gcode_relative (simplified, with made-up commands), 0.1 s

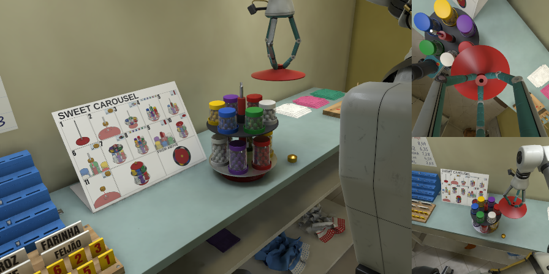R 534 -385 317, 0 0 -100, 21 -98 0, 22, tips 0 -16 198, 16 10 199, -15 10 199. Base. Camera -68 427 527, 70 -58 -41, -66 -75 -6

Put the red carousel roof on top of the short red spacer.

G91 G1 X0.9 Y22.1 Z9.9 A0.0 B0.0 C0.0 S7.6
